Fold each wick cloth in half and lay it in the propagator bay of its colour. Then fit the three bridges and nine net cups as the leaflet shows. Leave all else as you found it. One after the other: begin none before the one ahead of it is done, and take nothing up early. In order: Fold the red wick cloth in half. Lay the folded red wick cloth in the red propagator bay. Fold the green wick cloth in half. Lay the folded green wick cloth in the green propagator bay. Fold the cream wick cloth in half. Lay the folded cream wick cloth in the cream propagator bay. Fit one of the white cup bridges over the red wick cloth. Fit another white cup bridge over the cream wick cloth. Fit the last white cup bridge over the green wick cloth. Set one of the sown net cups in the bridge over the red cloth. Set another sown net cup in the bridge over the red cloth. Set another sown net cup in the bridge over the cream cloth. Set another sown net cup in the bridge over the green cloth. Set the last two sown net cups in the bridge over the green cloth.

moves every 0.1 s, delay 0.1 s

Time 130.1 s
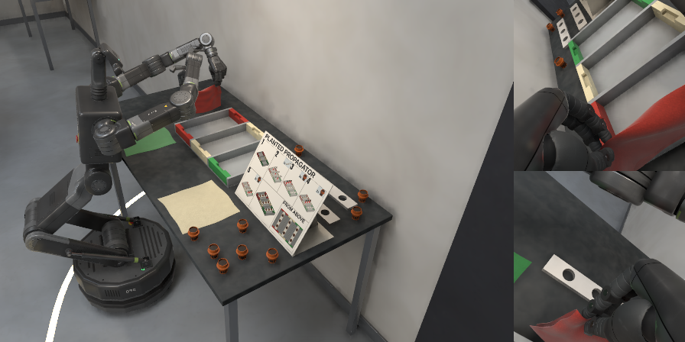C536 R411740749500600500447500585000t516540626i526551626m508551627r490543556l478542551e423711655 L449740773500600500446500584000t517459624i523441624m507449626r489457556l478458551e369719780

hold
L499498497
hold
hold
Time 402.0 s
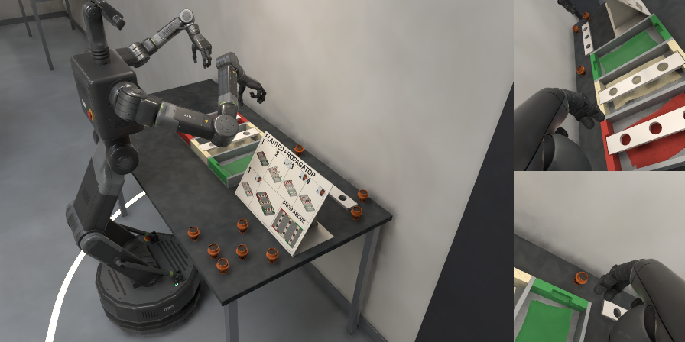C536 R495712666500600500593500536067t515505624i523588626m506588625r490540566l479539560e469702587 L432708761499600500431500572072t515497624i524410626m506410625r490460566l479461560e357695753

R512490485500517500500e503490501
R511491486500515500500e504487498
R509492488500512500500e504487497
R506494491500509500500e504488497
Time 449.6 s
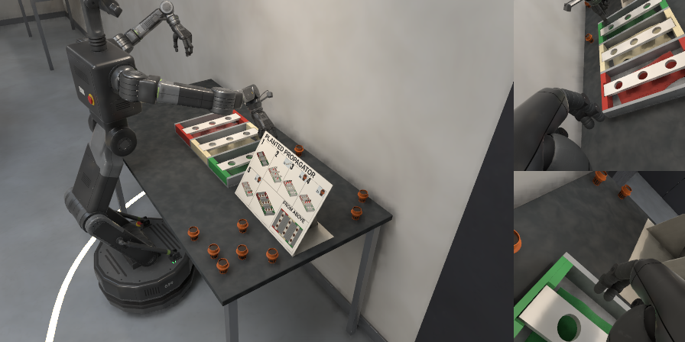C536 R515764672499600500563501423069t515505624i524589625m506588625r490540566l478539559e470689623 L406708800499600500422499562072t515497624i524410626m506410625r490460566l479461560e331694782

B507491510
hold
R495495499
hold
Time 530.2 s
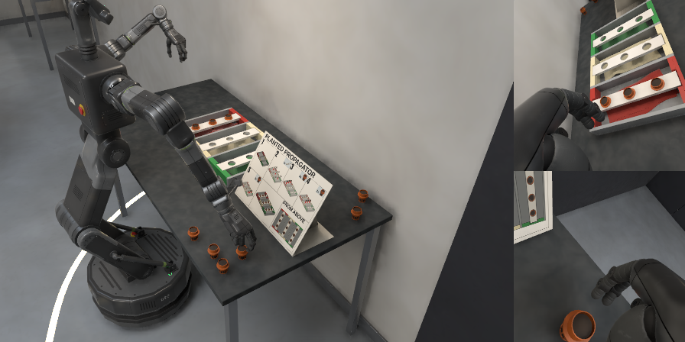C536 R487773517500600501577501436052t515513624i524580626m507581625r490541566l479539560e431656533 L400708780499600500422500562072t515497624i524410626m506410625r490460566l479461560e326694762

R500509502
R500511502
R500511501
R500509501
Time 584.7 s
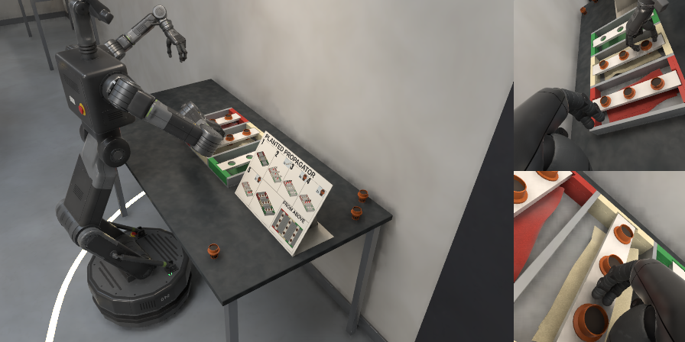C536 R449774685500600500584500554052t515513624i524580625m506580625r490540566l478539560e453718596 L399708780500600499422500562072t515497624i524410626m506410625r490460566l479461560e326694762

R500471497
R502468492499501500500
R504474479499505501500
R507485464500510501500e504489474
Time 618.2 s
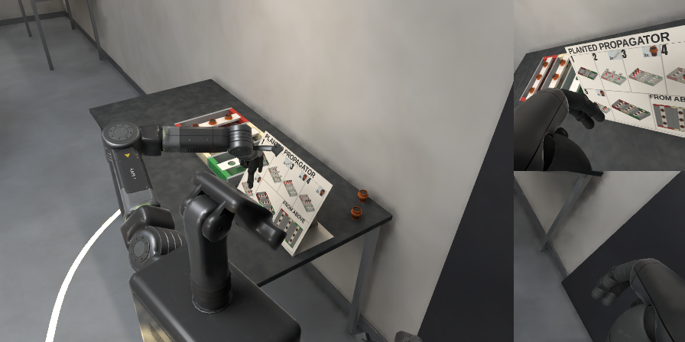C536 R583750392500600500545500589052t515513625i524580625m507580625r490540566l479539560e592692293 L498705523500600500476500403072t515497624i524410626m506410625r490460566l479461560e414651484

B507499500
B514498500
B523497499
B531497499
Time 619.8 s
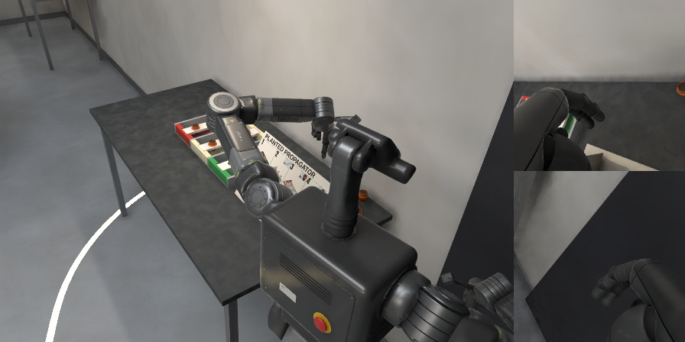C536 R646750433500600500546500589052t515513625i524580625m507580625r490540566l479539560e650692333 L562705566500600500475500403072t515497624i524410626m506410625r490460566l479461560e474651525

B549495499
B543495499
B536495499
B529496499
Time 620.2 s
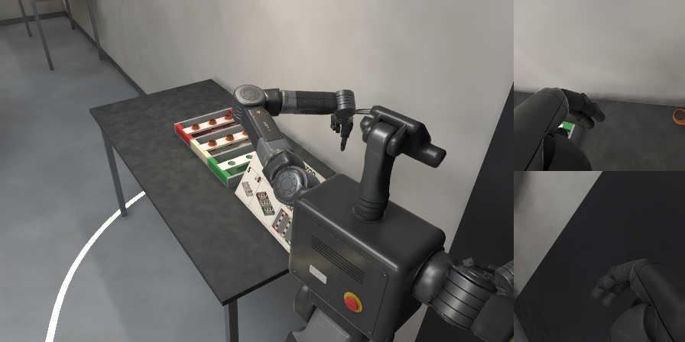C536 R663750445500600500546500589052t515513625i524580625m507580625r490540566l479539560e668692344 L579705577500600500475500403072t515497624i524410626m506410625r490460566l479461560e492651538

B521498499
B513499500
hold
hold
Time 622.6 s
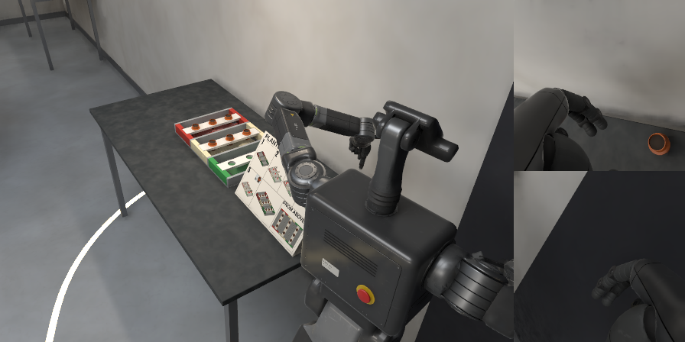C536 R669750449500600500546500589052t515513625i524580625m507580625r490540566l479539560e676693350 L601738589500600500477500403049t515484625i523421626m506421625r490459565l479461560e520662551

L514534507m500499500e523520504
L512534507
L510534507500499499500
L508534508
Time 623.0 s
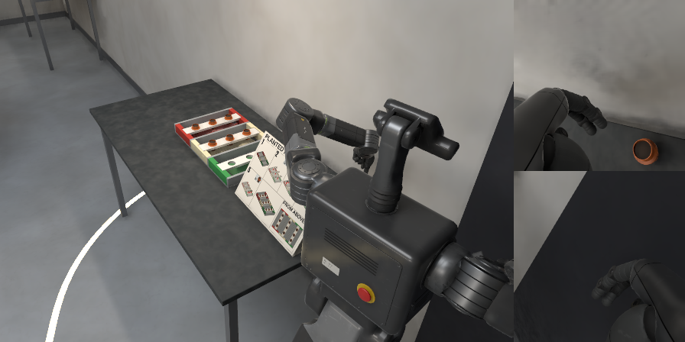C536 R670750449500600500546500589052t515513625i524580625m507580625r490540566l479539560e676692350 L607752592499600500478500403052t515487625i523420626m506420625r490459566l479461560e530669553

L507530507
L505524505
L504518503
L501509502
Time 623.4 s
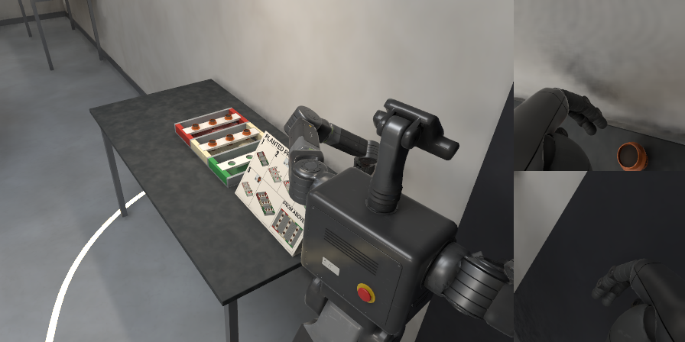C536 R669750449500600500546500589052t515513625i524580625m507580625r490540566l479539560e676692350 L610764595500600499478499402052t515487625i523420626m506420625r490459566l479461560e536676553

hold
L499499500
hold
hold
L500502499
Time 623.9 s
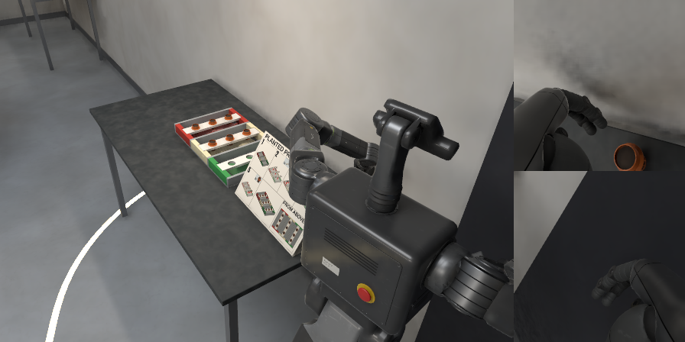C536 R669750449500600500546500589052t515513625i524580625m507580625r490540566l479539560e676692350 L610765595500600500478500402052t515487625i523420626m506420625r490459566l479461560e538677552

L499505499
L499508500e506502500
L499510500
L499512500501500500500
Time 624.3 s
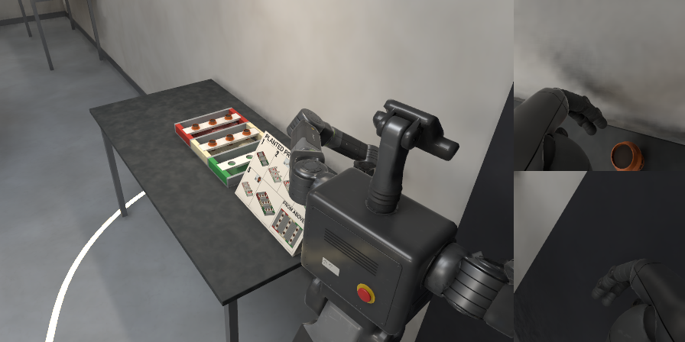C536 R669751449500600500546500589052t515513625i524580625m507580625r490540566l479539560e676692350 L610768595500600500478500402052t515487625i523420626m506420625r490459566l479461560e539678552

L499514500
L500515501
L500515500
L499513500
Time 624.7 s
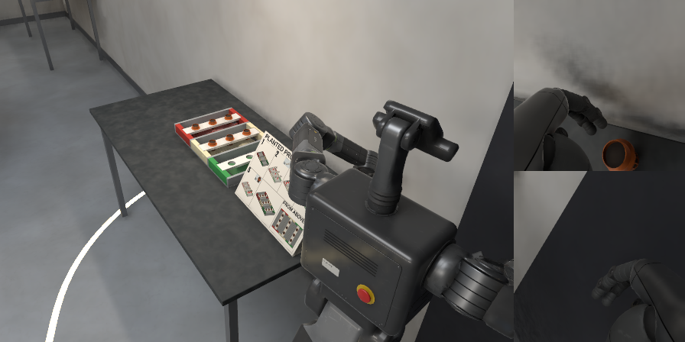C536 R670750449500600500546500589052t515513625i524580625m507580625r490540566l479539560e676692350 L610774596500600500478500402052t515487625i523420626m506420625r490459566l479461560e541681552

L499512499
L499510499
L499507499
L499504500
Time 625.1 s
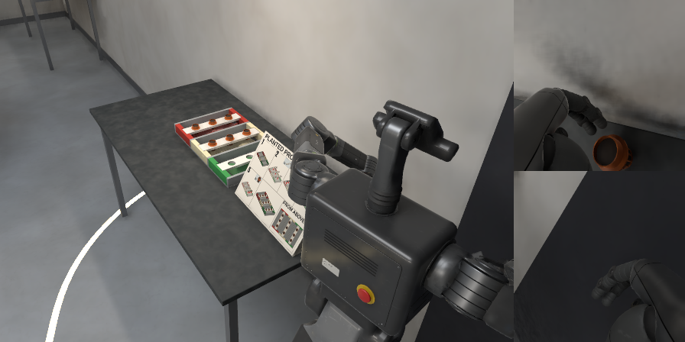C536 R669750449500600500546500589052t515513625i524580625m507580625r490540566l479539560e676692350 L610779596500600500478500402052t515487625i523420626m506420625r490459566l479461560e543685551

hold
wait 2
Lt500495500i500506500m500505500
hold
Lt500495500m500505500
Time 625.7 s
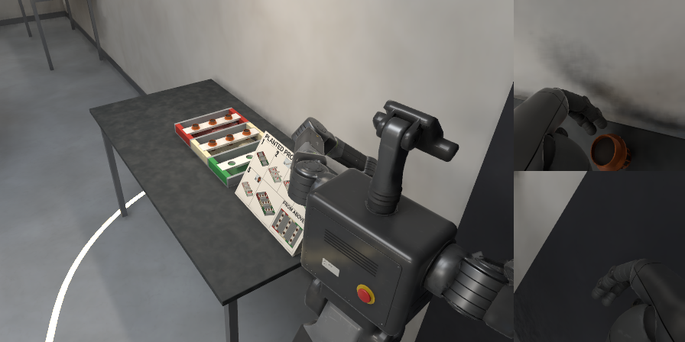C536 R669750449500600500546500589052t515513625i524580625m507580625r490540566l479539560e676692350 L610780596500600500478500402050t515486625i523421626m506420625r490459566l479461560e543685551

Lt500495500i500507500m500505500
Lt500496500i500507500m500505500
Lt500496500i500507500m500505500
Lt500501500i500502499m500505500
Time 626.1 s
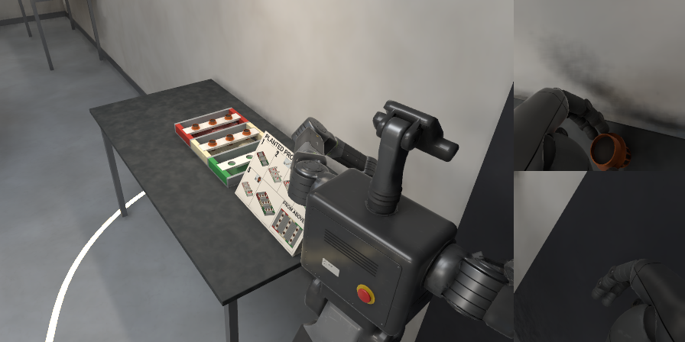C536 R669750449500600500546500589052t515513625i524580625m507580625r490540566l479539560e676692350 L610780596500600500478500402037t515480625i524429626m506427625r490459566l479461560e543685551

L499499499t500501500m500505500
Lm500505500
Lt500498500m500501500
Lt501493499i500503500m500501499l500500499
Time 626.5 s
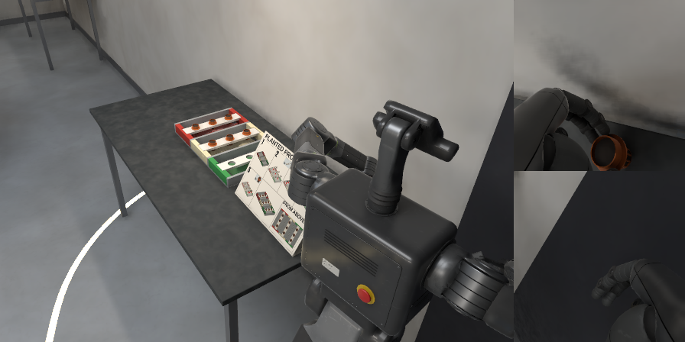C536 R670750449500600500546500589052t515513625i524580625m507580625r490540566l479539560e676692350 L610780596500600501478501402035t515481625i524431625m506432626r490459566l479461560e543685551

Lt501490498i500504499m500502498r500500497l500500497
Lm500503498l501500497
Lt500492499i499504499m500505499
Lt500492499r500500497l501499498
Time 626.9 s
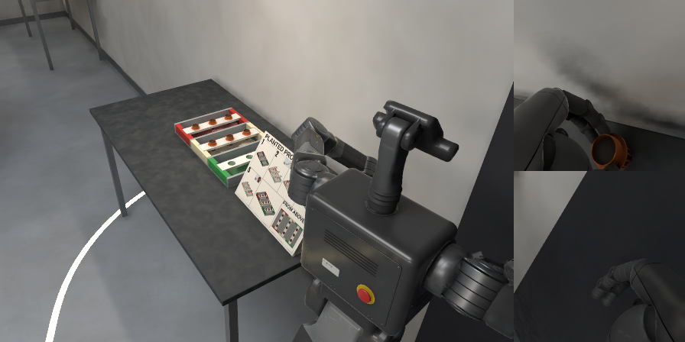C536 R670750449500600500546500589052t515513625i524580625m507580625r490540566l479539560e676692350 L610780596500600501478500402030t515478624i524433625m506432625r490459564l479461557e543685551

Ll500500498
Lr500500497l500500498
Lr500500497l500500498
hold
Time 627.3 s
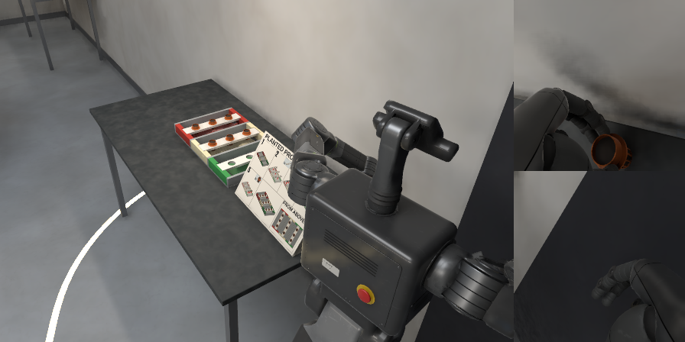C536 R669750449500600500546500589052t515513625i524580625m507580625r490540566l479539560e676692350 L610780596500600501478501402030t515477624i523433625m506432626r490460560l479460555e543685551

L499498499r500499497l500499498
L499493499
L499486499
L500477499m500506498r499499499l500499498e493485502
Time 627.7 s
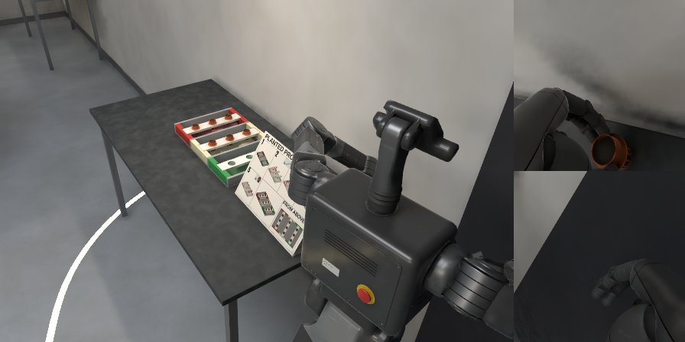C536 R670750449500600500546500589052t515513625i524580625m507580625r490540566l479539560e676692350 L610778596500600501478500402030t515477624i523433625m506432626r490459557l479459553e543685551

L499470497499501500500e490481503
L499466495499502500500e487480503
L497465492500502500500r500499499e485481503
L497464489500503500500e484481502
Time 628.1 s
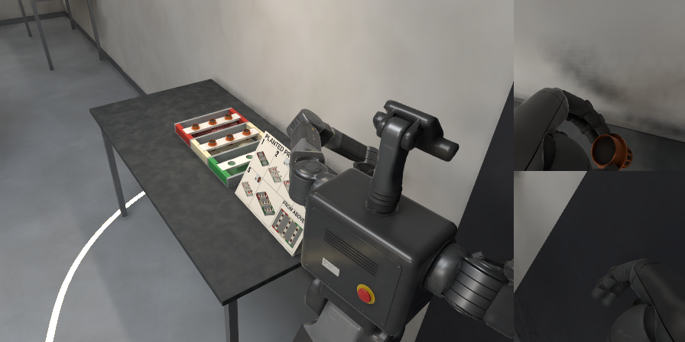C536 R669751449500600500546500589052t515513625i524580625m507580625r490540566l479539560e676692350 L610767594500600500477500403030t515477624i523433625m506432626r490458557l478459551e539679552

L497464487500504500500e482481501
L497463487500504500500
L497464487500504500500
L497465487499504500500
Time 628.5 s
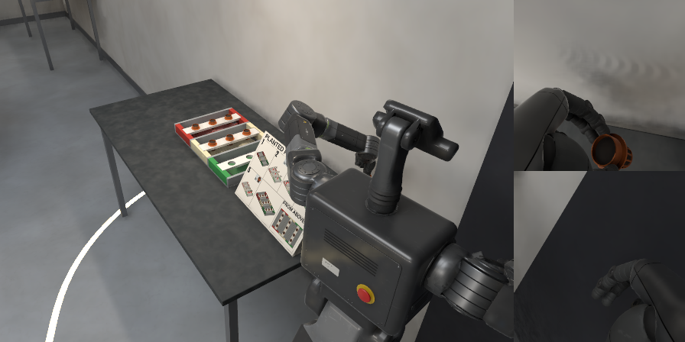C536 R670750449500600500546500589052t515513625i524580625m507580625r490540566l479539560e676692350 L609753590500600501472501404030t515477624i523433625m506432626r490457556l478458551e532671553

L496464486499504500500
L496465486500505500500
L496465485500506500500e484485497
L496466485500508501500
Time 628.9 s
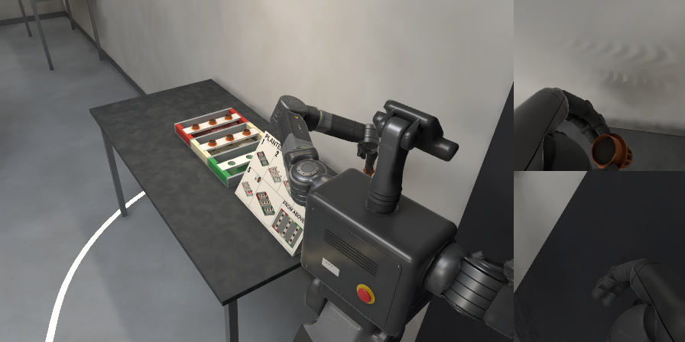C536 R669750449500600500546500589052t515513625i524580625m507580625r490540566l479539560e676692350 L607740585500600500466500406030t515477624i523433625m506432626r490457556l478458551e524666552

L496466484500509501500
L496465483500510500500
L496466483499510500500
L496466482499510500500
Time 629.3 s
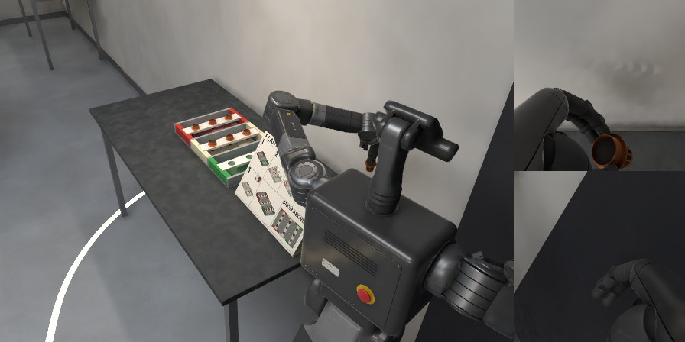C536 R669750449500600500546500589052t515513625i524580625m507580625r490540566l479539560e676692350 L606726578500600500455500411030t515477624i523433625m506432626r490457556l478458551e518661551

L496466483500510500500
L496467483500510500500e486491495
L497467483500510500500e488490495
L496469483500509500500
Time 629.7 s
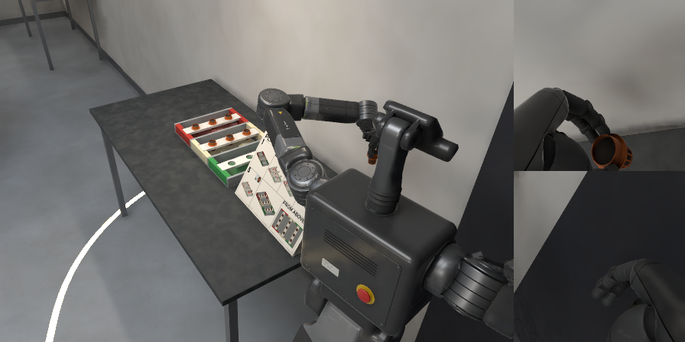C536 R669750449500600500546500589052t515513625i524580625m507580625r490540566l479539560e676692350 L604713572500600500443500418030t515477624i523433625m506432626r490457556l478458551e511659549

L496471485500508500500
L497476487499507500500
L498482491499505500500
L499490495500503500500
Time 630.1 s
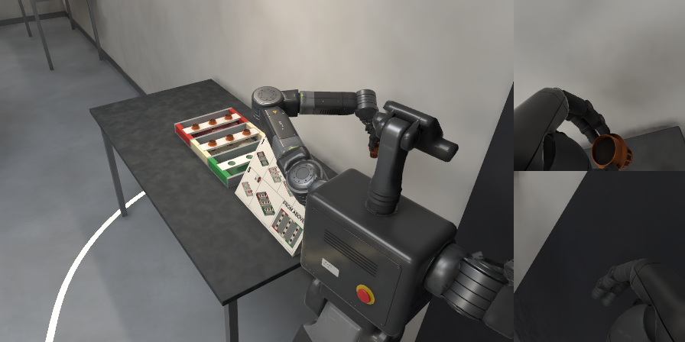C536 R669750449500600500546500589052t515513625i524580625m507580625r490540566l479539560e676692350 L603703566500600500435500424030t515477624i523433625m506432626r490457556l478458551e507656547

hold
L500499499
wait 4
L500499500
hold
hold
hold
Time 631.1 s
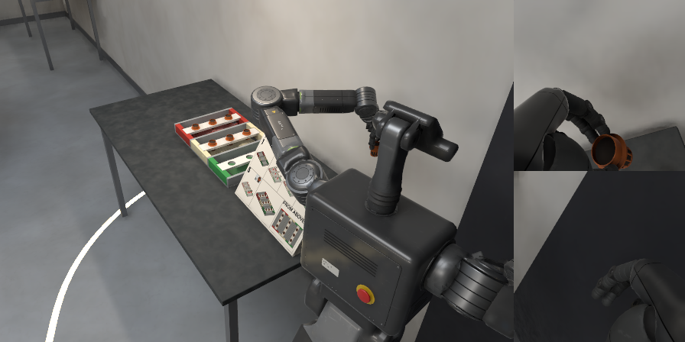C536 R669750449500600500546500589052t515513625i524580625m507580625r490540566l479539560e676692350 L603702566500600500433500426030t515477624i523433625m506432626r490457556l478458551e507656547

B499500503
B498501511
Lt501492499i500502500m500507497 B496503522
B493504534
B491505544
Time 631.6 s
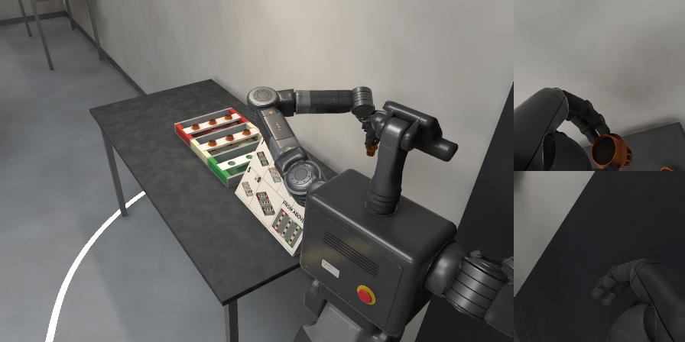C536 R668751452500600500543500590052t515513625i524580625m507580625r490540566l479539560e677692354 L598702566500600500436500423030t515477624i523433625m506432626r490457556l478458551e502656545

B489506554
B487507562
B486507569
B485507574
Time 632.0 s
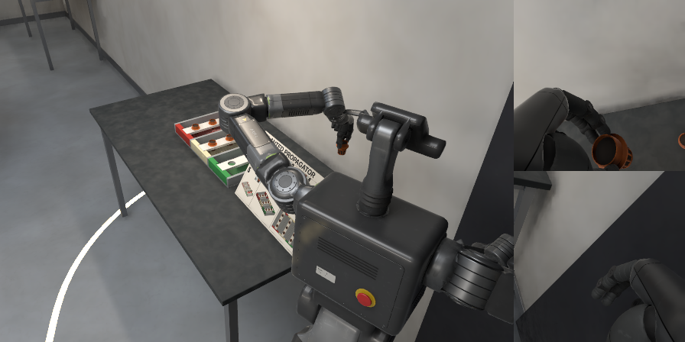C536 R657750466500600500529500596052t515513625i524580625m507580625r490540566l479539560e682692370 L570702568500600500449500414030t515478625i524433625m506432625r490457556l478458551e479656532

B484508577
B484508578
B484508577
B485508575
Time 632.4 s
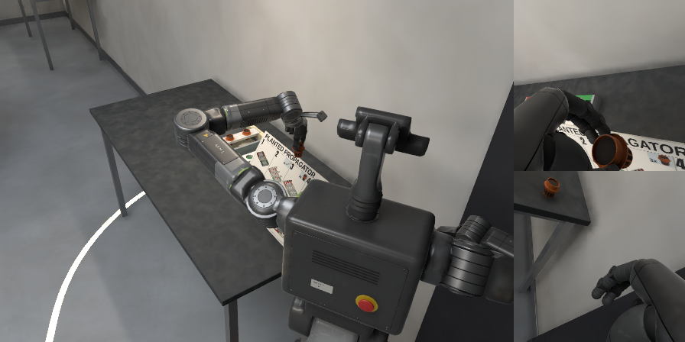C536 R639750484500600500506500600052t515513625i524580625m507580625r490540566l479539560e685692396 L531702563500600500469500405030t515478625i524433625m506432625r490457556l478458551e450656507

L501499499 B486507570
B487506564
B488506555
B490505547
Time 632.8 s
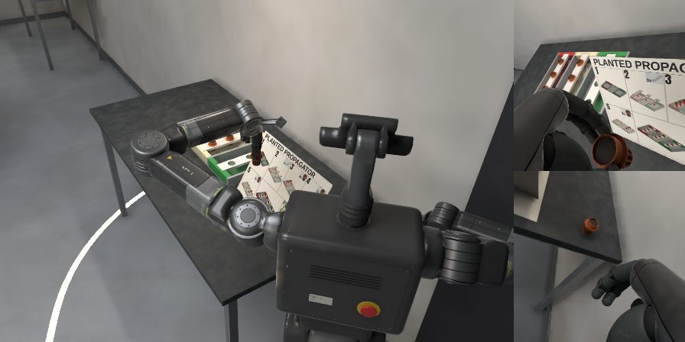C536 R618750496500600500485500599052t515513625i524580625m507580625r490540566l479539560e682692420 L495702550500600500490500400030t515478625i524433625m506432625r490457556l478458551e429656479

B493504537
B495503526
B497502513
hold
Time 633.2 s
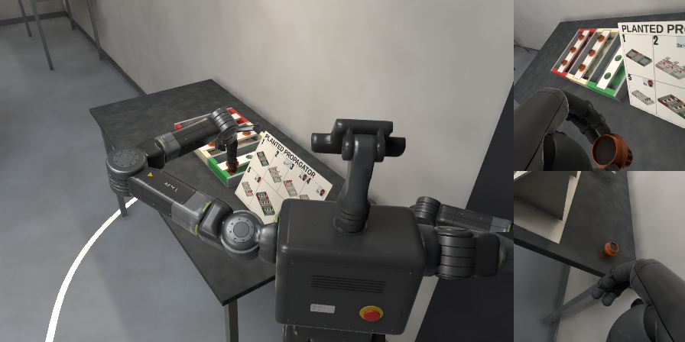C536 R606750500500600500473500596052t515513625i524580625m507580625r490540566l479539560e679692433 L478702540500600500502500400030t515478625i524433625m506432625r490457556l478458551e421656461

hold
hold
hold
hold
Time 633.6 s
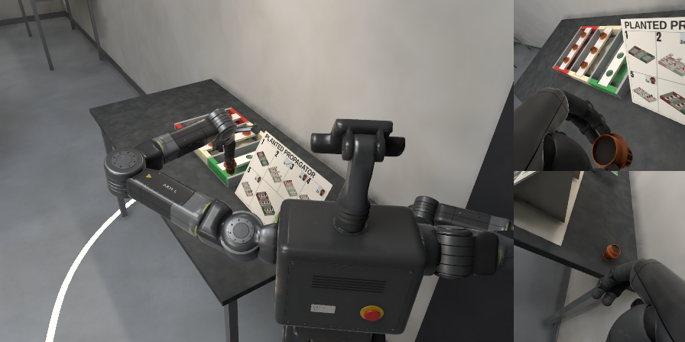C536 R606750500500600500473500596052t515513625i524580625m507580625r490540566l479539560e678692433 L477702540500600500503500400030t515478625i524433625m506432625r490457556l478458551e420656460

hold
R500501507500499500500
R500502516
R500504526500498500500
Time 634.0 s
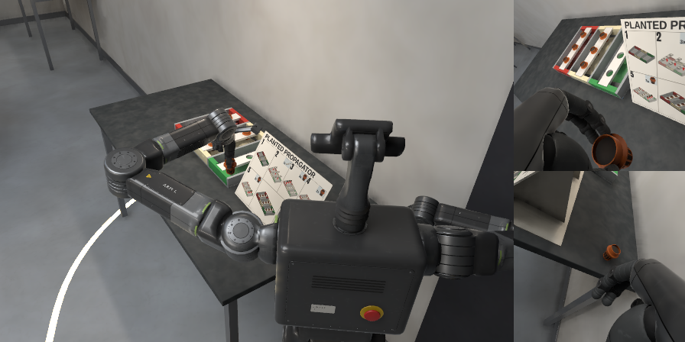C536 R606751501500600500472500596052t515513625i524580625m507580625r490540566l479539560e678693433 L477702540500600500503500400030t515478625i524433625m506432625r490457556l478458551e420656460

R500505533500497500500
R500507539500496500500
R501507542500497500500
R501507543501497500500
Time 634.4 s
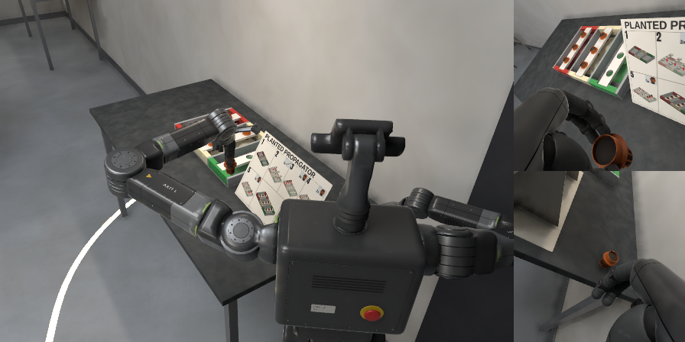C536 R606753513500600499469501595052t515513625i524580625m507580625r490540566l479539560e675695441 L477702540500600500503500400030t515478625i524433625m506432625r490457556l478458551e420656460

R501507543501497500500
R500508542501496500500e484502527
R500508542501496500500
R501507543501496500500
